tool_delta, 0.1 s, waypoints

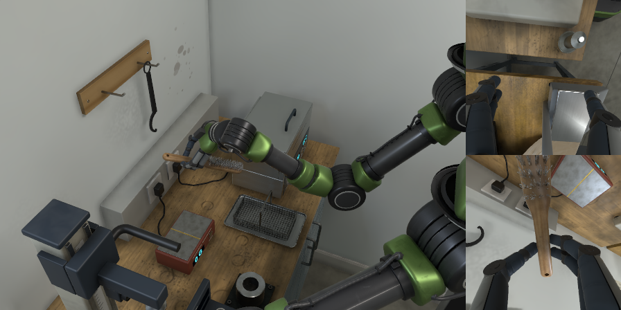R -134 833 929, -61 78 9, 17 25 -95, 14, tips 0 -15 144, 12 16 147, -12 16 146. L -233 962 166, 0 100 0, 92 0 -40, 126, tips 0 75 145, 12 -74 147, -12 -74 147. Camera 1166, 0 66 75, 100 0 0

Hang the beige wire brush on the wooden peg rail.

R453478486510486528486t500523489i500477489m500478490 L500500500500500500500
